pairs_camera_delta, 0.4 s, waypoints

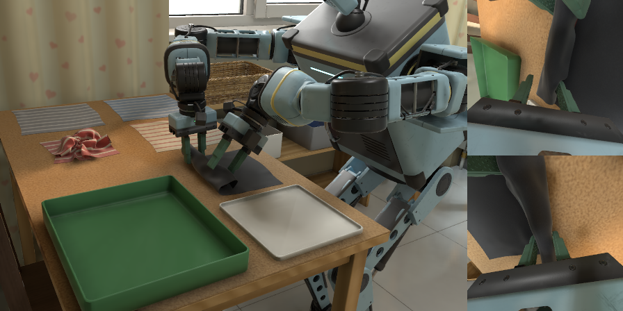R -100 3 1189, 1 91 42, -86 22 -47, 29. L -30 30 1094, -55 83 2, 65 42 63, 47. Base. Camera 506, 5 -92 -40

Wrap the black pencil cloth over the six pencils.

R: position x=+0 y=+4 z=+2 grip=-3 | L: position x=+0 y=+1 z=+0 rotation rx=+7.5 ry=+5.4 rz=-11.6
